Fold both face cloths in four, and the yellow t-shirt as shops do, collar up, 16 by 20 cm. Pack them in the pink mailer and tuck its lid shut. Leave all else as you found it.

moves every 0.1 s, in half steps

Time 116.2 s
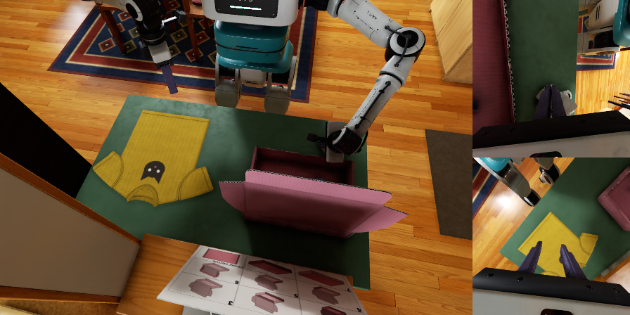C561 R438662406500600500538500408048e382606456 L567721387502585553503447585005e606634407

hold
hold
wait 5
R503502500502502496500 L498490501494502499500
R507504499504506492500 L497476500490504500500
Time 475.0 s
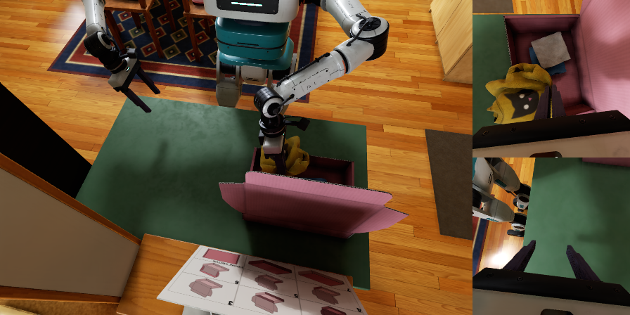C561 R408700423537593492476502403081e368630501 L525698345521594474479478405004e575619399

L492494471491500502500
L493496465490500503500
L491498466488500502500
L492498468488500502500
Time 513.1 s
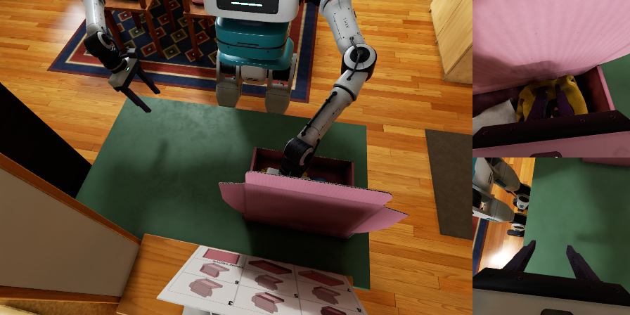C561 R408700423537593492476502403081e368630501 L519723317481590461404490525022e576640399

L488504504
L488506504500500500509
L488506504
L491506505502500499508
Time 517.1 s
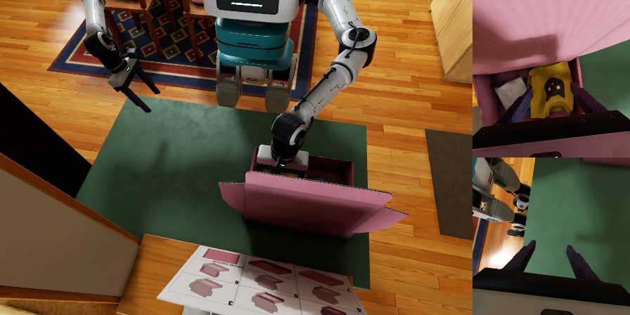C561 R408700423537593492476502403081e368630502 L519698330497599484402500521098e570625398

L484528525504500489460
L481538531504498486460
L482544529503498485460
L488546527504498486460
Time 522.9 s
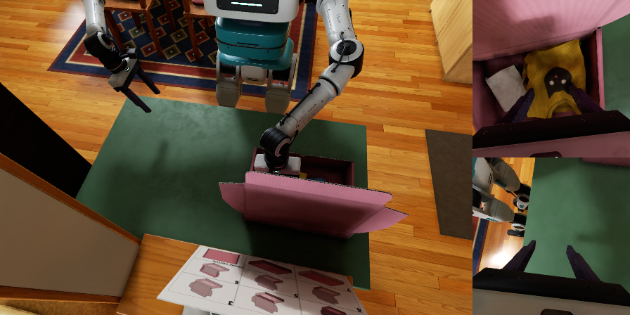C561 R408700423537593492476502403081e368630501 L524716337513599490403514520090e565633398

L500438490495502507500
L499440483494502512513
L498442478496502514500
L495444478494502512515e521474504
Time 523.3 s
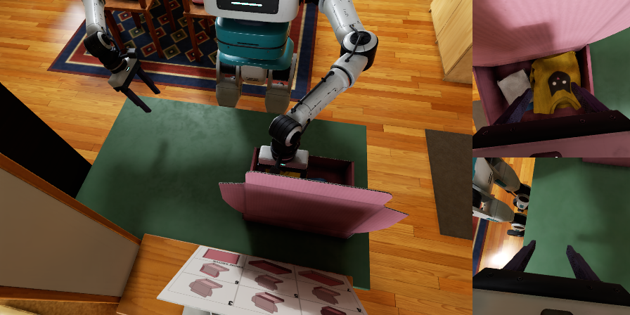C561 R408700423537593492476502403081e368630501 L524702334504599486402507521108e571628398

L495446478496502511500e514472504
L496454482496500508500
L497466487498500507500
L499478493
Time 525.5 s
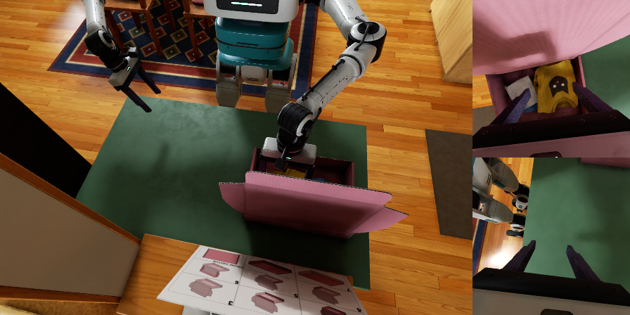C561 R410698422536593491475500403081e368630501 L524690331499598483403503526111e574621399

R537456476494502505500 L527456509500522490500
R542452472494502505492 L530452509500526487487
R542454472494502505488 L530452509500528487481
R543456471494502505500 L532454505498526488500
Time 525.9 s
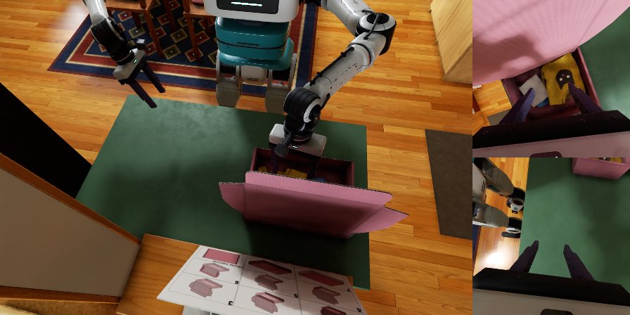C561 R418688416532594486473495404066e368628495 L530680333504598482411511544089e578616400

R544456468492504506495 L534458504498526488494
R544458468492504506500 L534462501501526489500
R544460468494502505497 L534462498501526489495e512476508
R544462465494502505500 L535466495497526490500e517476509
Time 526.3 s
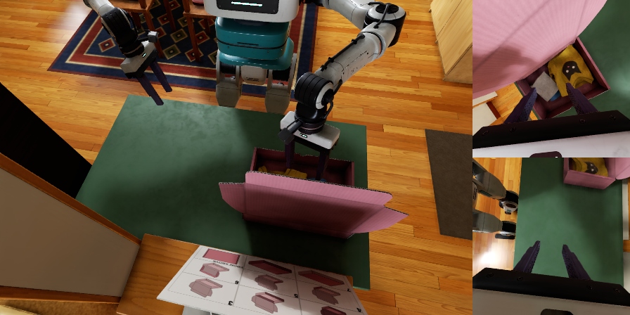C561 R428679410527594481471489405058e369625486 L537671333508598480422518560078e582612402

R544460462492502506497 L537468491493526488495
R547460463492502506500e519472444 L540470489491526489500
R547462460491500505497 L541470488491526489496
R546462458491500505500 L543472486490526490500
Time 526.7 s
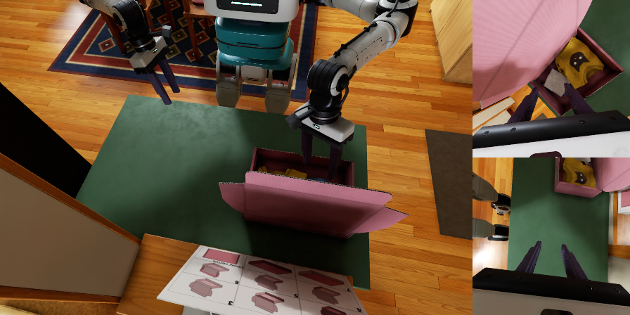C561 R438671401523594475471482406052e373620473 L546664331511595472438529573069e588608405

R546462458492502506497 L544474485490526490495
R549462456492502506500 L546472481490524490500
R548464454491500505497 L546474481491524492496
R548466454491500505500 L546476481491526492500
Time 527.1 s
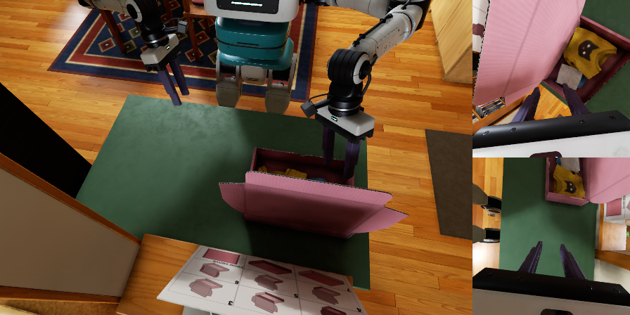C561 R448662392518593469471475407046e380615461 L556659327511592463455538581060e596607408

R550466453492502506497 L547478478488526492496
R550468453492502506500 L547480478488526492500
R550472453491500505497 L545482477490526490495e532498521
R548474451489500506500 L544482478490526490500
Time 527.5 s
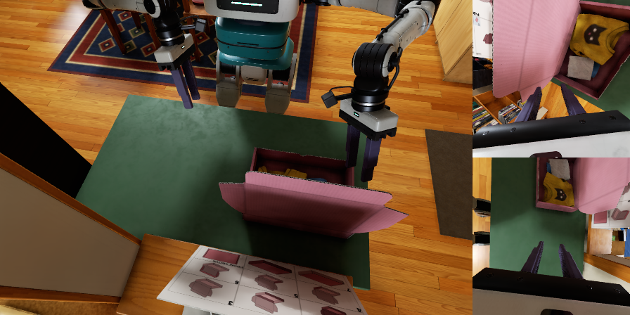C561 R459655381514592464472469409040e391609449 L566654322509588453475547585051e604608413

R548476451491500507500 L539486479488524492500
R550478450491500507500 L540488476488524494500
R550480450491498505495e555476467 L539490475489522496500
R550482450489496506500 L536490471489522499500
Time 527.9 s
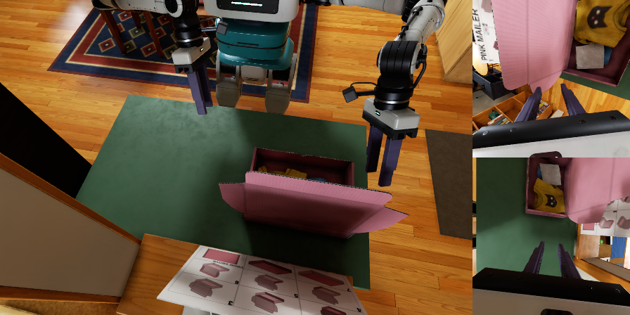C561 R470651370509590458474462411035e403605440 L575651317504583445493555583051e611610417

R550482450491496507500 L531492468487522500500
R550486447491496507500 L530494464488522502500
R550486447491496507496 L530494461488522502500
R546488451489496506500 L526494462488520502500
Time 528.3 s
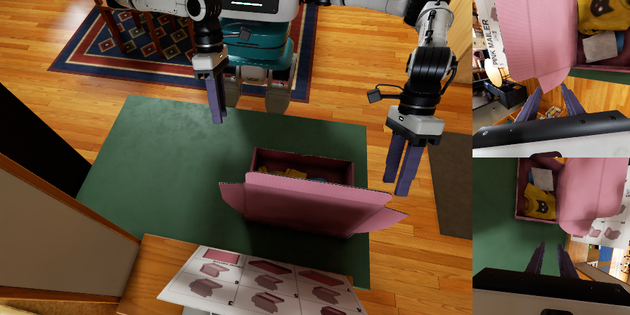C561 R481647359505588453479455413031e417602434 L582650309494578438507562578051e614613419

R540490458491496505500 L522496467490518500500
R529494469494496505500 L516498475492512499500
R519496479 L509500485494508499500
L505500493
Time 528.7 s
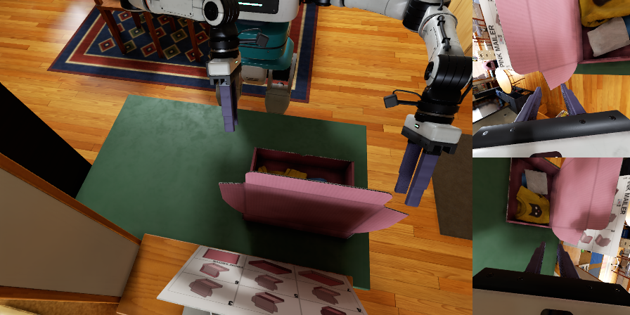C561 R488646353503586449483451415031e427601431 L585649304488575435514566574051e614615418

R500500497
R499500498 L499500498498500501500
L497500500
hold
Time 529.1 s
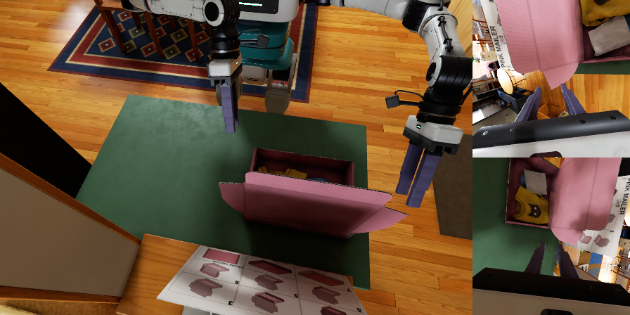C561 R488646352504586449483450415031e427601431 L585649303486574434515567573051e614616418

hold
L499506498
L498514497502498499500
L495524494
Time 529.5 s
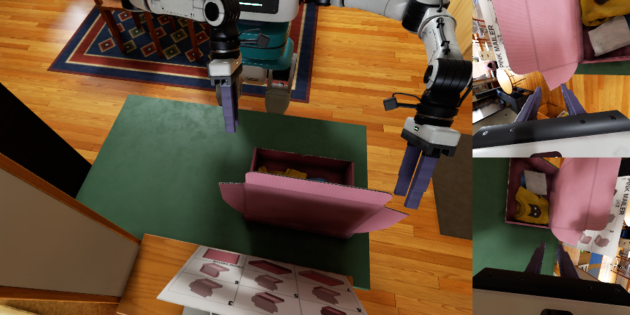C561 R488646352504586449483450415031e427601431 L585651303487575435514567573051e614616418

L494530489500498500500
L496530485
L495528481
L495524478e482500484
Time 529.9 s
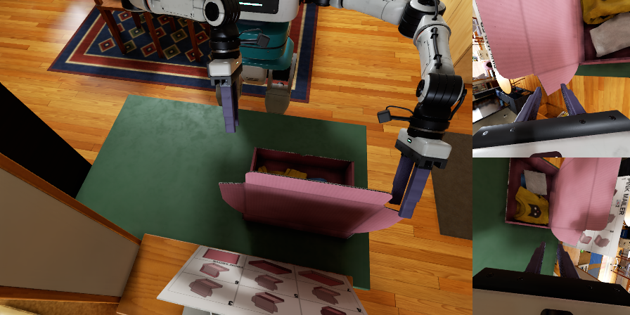C561 R488646352504586449483450415031e427601431 L584658299487575435514567573051e612618416

L497522480
L496514482
L498510488
hold
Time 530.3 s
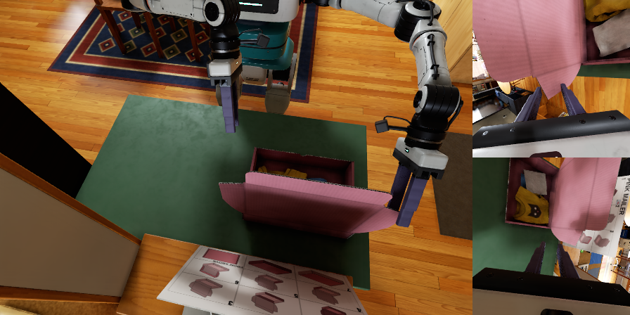C561 R488646352504586449483450415031e427601431 L583661296488575435514567573051e609618413

hold
L500500500
hold
L500500500500500500495
L502502506
L503504513503502500488
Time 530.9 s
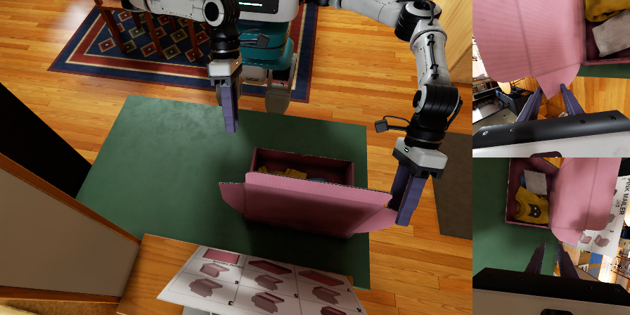C561 R488646352504586449483450415031e427601431 L584661297487574434514567573039e609619413

L506504523507502502500
L506504533510504503494
L506502536510504503500
L506504536511504501494
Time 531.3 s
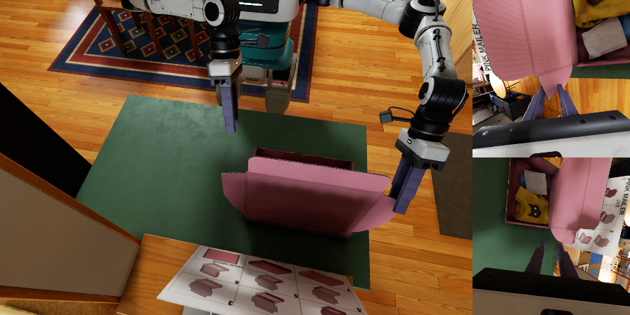C561 R488646352504586449483450415031e427601431 L585661304484578440515562577027e613619416

L506504536511502501500
L504506538510502503494
L507508538510502503500
L507512538511504501495
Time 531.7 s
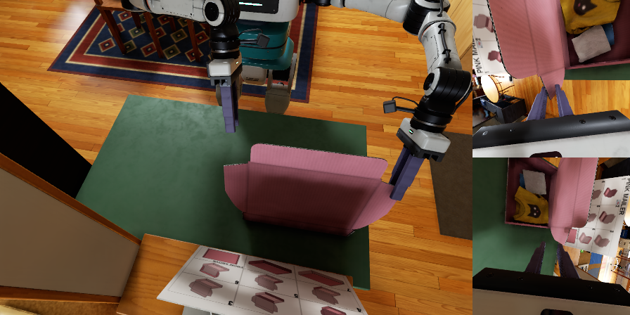C561 R488646352504586449483450415031e427601431 L586662312482582446515557581017e617619420

L506512536510504503500
L505514535510502503497
L505516532510502503500
L506516526507502502500
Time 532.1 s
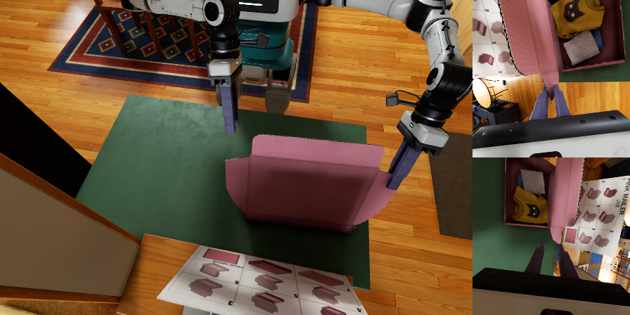C561 R488646352504586449483450415031e427601431 L587665318480585451516552584014e620620423

L505512519504502502500
L502508512503502500500
L499504506
hold
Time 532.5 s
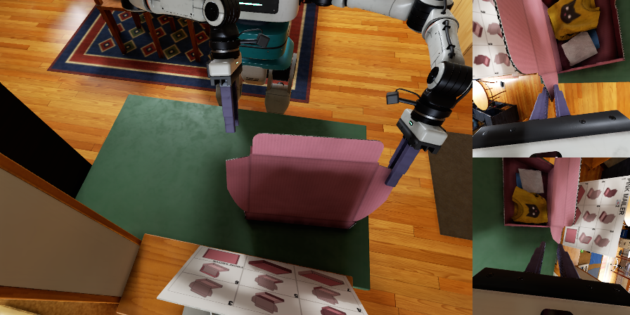C561 R488646352504586449483450415031e427601431 L588666321479586453516550585014e621620424

L500502500
L500500500500500500497
L500500500500500500496
hold
L500500500500500500508
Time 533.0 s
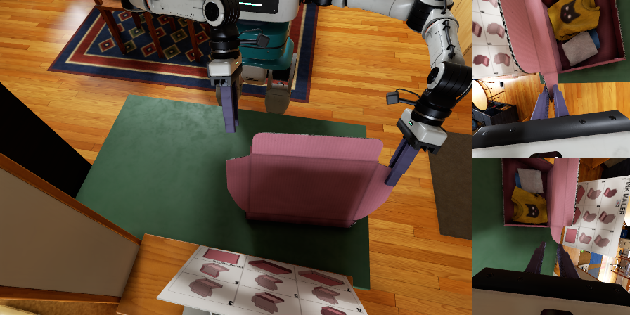C561 R488646352504586449483450415031e427601431 L588666322479586454516550585012e621620424

L500498500504498499500
L500492503512494498500e482484484
L501488504514492499500e478476482
L501486504516492498500e474480480
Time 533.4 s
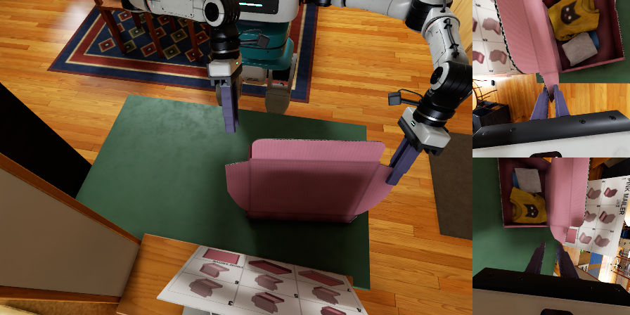C561 R488646352504586449483450415031e427601431 L588665322482590461513542590013e618617421

L498486504516492498500
L498486504516492498500
L500490503512496498500
L500496500504498499500
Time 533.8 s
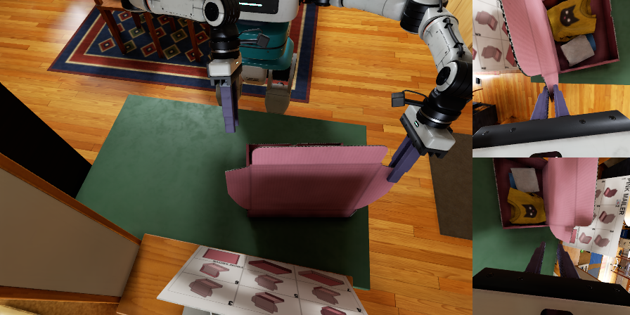C561 R488646352504586449483450415031e427601431 L588663323484594469509532594012e612614416

hold
L500500500
L500500500500500500496
hold
L500500500500500500496
hold
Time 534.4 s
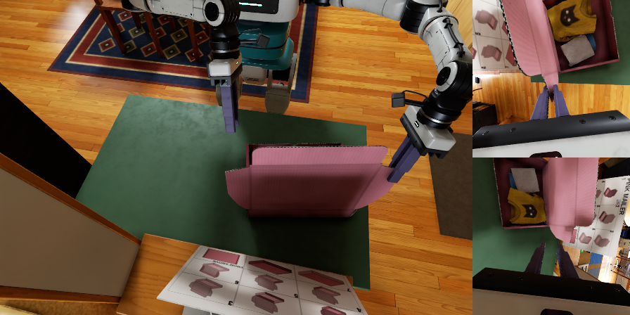C561 R488646352504586449483450415031e427601431 L588663323485594469509532594010e611614416

L500500500500500500497
L500500500500500500497
hold
L500498500497500500497
